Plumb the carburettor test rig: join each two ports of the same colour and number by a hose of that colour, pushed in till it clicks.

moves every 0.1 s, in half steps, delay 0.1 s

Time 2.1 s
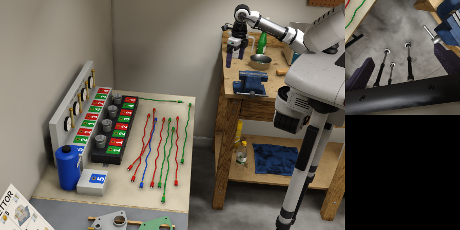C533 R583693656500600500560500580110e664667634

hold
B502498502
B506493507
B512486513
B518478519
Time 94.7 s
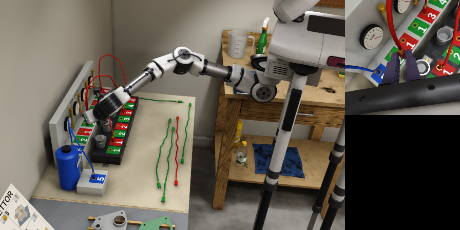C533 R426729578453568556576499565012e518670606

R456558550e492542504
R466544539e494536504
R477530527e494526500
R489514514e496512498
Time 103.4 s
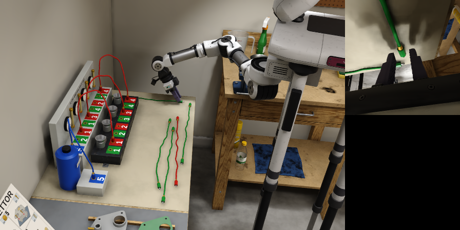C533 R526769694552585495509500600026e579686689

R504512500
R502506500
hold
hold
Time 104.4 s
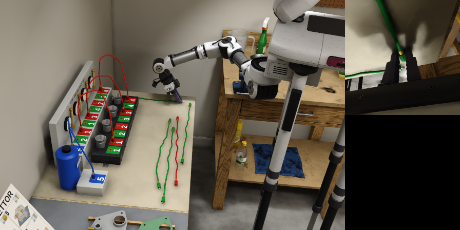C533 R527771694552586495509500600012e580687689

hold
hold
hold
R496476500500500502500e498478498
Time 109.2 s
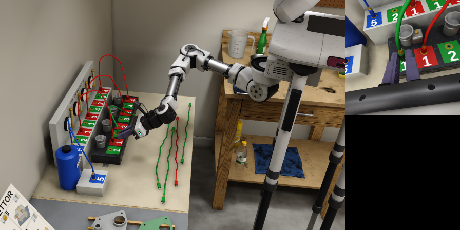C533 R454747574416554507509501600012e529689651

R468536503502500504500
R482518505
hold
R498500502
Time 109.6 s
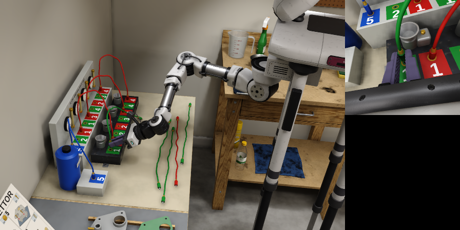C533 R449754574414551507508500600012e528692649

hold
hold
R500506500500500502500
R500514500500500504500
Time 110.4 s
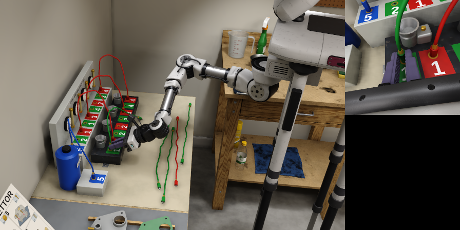C533 R449757574413548507508500600012e528696649

R494548502500500494500e498520494
R494554502500500490500e498518494
R496546502
R496542502
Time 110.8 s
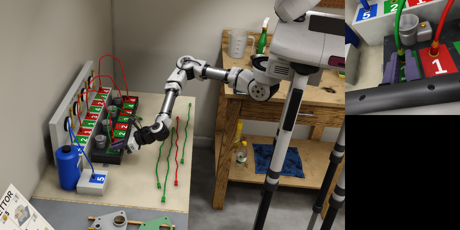C533 R449759574412546507508500600012e528698648

R498520502500500490500
R500498502500500492500
R502494502e500486500
Re500484502
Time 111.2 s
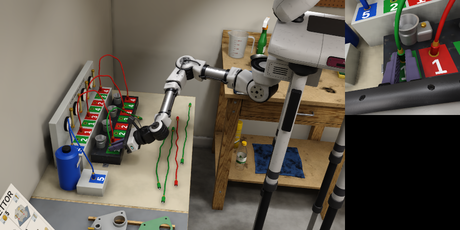C533 R448759574413549507508500600012e528697649

hold
hold
R502494502502500502514
R502492502
hold
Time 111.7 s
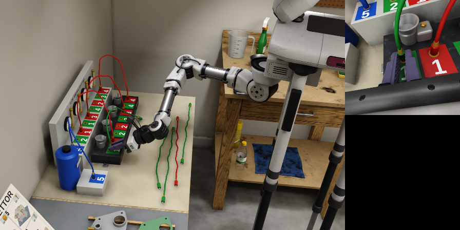C533 R448759574413549507508500600012e528696649

hold
hold
hold
hold
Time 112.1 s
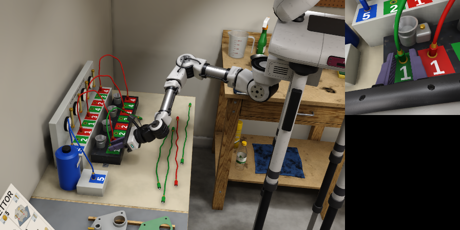C533 R449758574413549507508500600026e528695649

hold
R520488497
R544476496500500498500
R566464499503494486500
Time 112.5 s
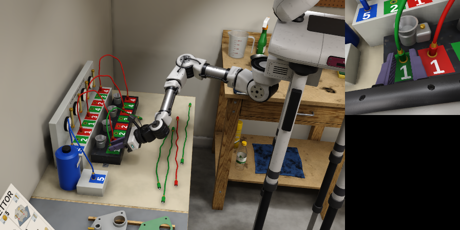C533 R452756573413549507508500600026e529694650

R576456507509488476500e521430529
R569460533513486469500e536416543
R554468560513484465500e556418560
R537476581513484465500e569424563
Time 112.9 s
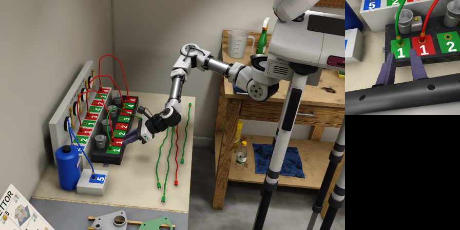C533 R465748576421561504501494600026e533683656

R525480589513484465500e572428557
R518486593513484465500
R514490594511484466500e564476548
R510494594511484466500e554492540
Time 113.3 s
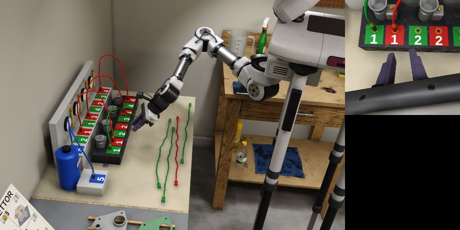C533 R472744597441581502484486598026e552668671

R508496596513484465500
R506498594513484465500
R506504594513484465500
R504508594513484465500e510498506
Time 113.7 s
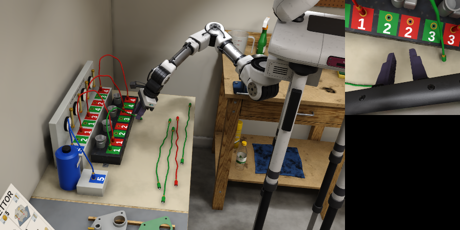C533 R474743618463593504469484594026e560666676

R504514594513484467500e502500502
R502522592513484467500e492508498
R501530586513484467500e480518493
R501548568513486467500e467530487
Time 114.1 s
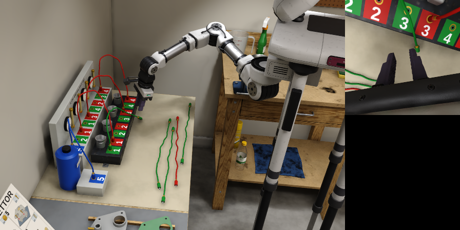C533 R475747638487599509454486588026e558668676

R500560548511486472500e461534483
R501556526507490482500e469526485
R500542510506496492500e480522491
R500524502e490514496
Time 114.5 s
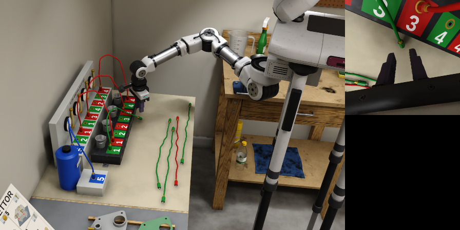C533 R475758647503599515445490583026e552674673

hold
R500500500500500500500
hold
R500502500
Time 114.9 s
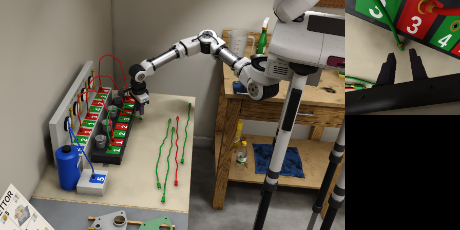C533 R475760647504599515445489583026e552675673

R500520502502500498500
R500538504504500496500
R500540504
R500532504
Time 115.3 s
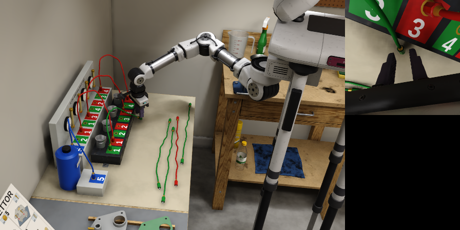C533 R475766648506598517444489582026e550678672

R502520504
R502512502
R500506500
hold
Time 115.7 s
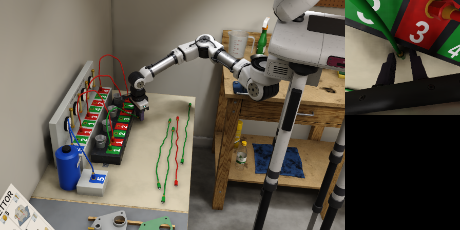C533 R476770648506598517444489582026e550680673

hold
R500500500500500500474
hold
hold
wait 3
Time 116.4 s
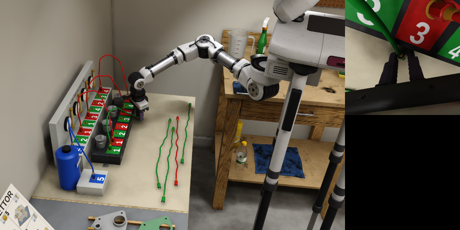C533 R475770648506598517444489582013e549680673

hold
hold
R500476498498500502500e504480500
R500448498496500504500
R498422496492498508500
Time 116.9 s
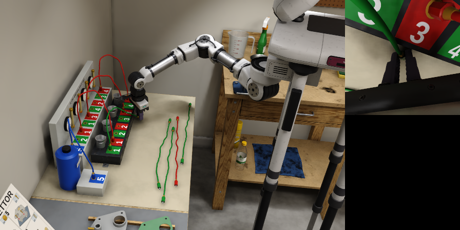C533 R475766648505599516444489582012e551677673

R494408494486496513500e539460519
R492402494485496515500e543458518
R490400492485496515500e541464516
R486400491485496515500e535472513
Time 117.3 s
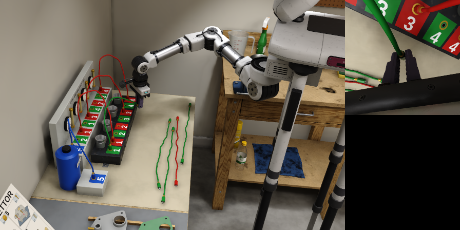C533 R474746647495600507443491582012e560668677

R482402491485498515500e530474509
R478402491485498517500e522478505
R474404489485496517500e518482503
R467406485485496515500e506486498
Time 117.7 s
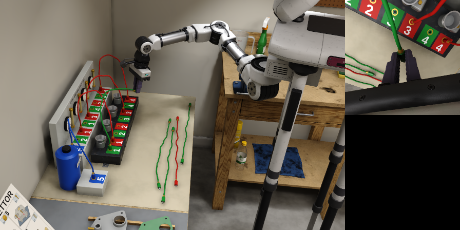C533 R469725645483598496442494582012e565663678

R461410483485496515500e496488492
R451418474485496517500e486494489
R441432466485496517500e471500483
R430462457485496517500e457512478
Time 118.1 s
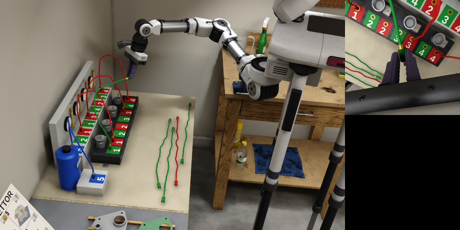C533 R460706640472595484441496580012e561662675

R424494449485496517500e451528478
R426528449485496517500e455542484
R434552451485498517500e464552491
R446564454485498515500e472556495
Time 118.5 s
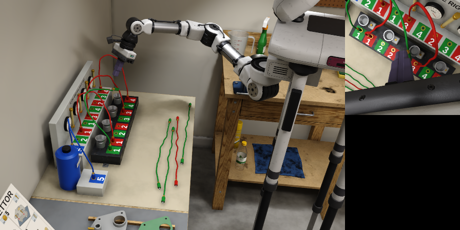C533 R444707630462588472438498579000e551670672

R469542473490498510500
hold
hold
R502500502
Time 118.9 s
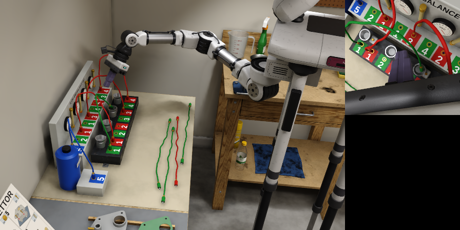C533 R439714625457584467438499578000e550674671

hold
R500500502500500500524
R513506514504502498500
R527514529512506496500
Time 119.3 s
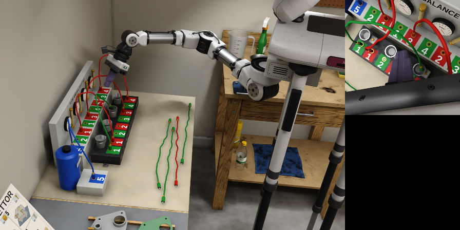C533 R439714626457584467438499578000e550674672

R532530539516508493500
R528544543518510491500e518484509
R522558543520512489500e508484502
R513562538520510489500
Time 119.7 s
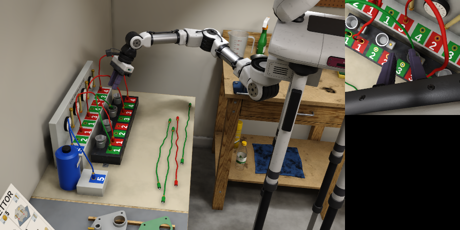C533 R445721634460590481443492582024e554671674

R503566530520510491500
R495568520520510491500
R488560510516508493500e471506479
R486546505510506496500e475506481
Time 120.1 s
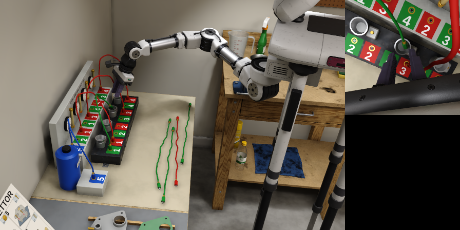C533 R446736640466594496448484584024e550673671

R492526500
hold
hold
hold
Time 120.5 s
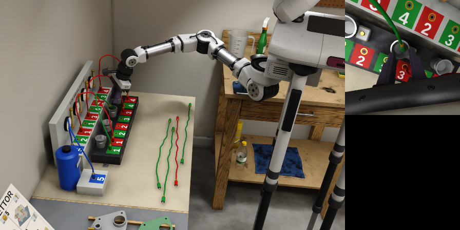C533 R444740640467594500449483585024e548673670

R492520500502500498497
R484538501502500498497
R484542501
R488532500
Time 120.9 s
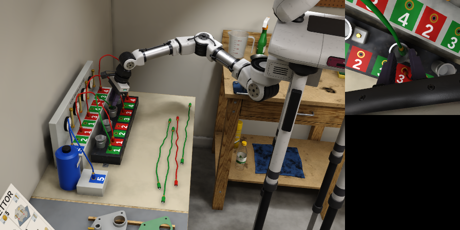C533 R442746640468595500449482584024e546676669

R492520500
R496514498
hold
hold
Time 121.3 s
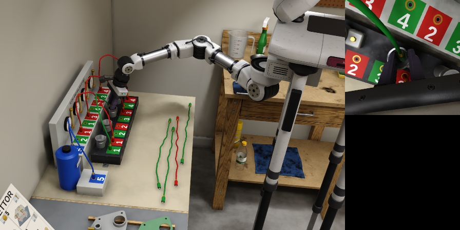C533 R441750640468595501449482584021e544680668

R500498500500502500479
hold
R498500500
hold
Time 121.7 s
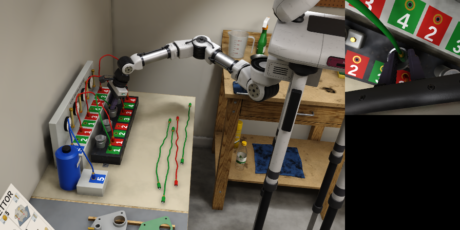C533 R441750640468595501450482585021e544680668

hold
hold
hold
hold
R504476502500498502500e504482502
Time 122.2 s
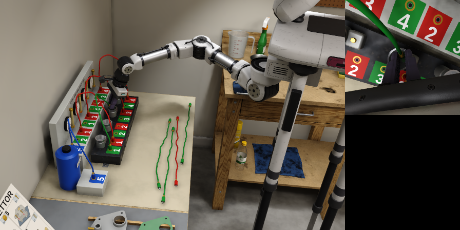C533 R441750640468595501450482585012e544680668

R506450500496498504500e514470507
R506430490488494508500e529476519
R505422480481492515500e535490529
R499424466475490519500e531498527
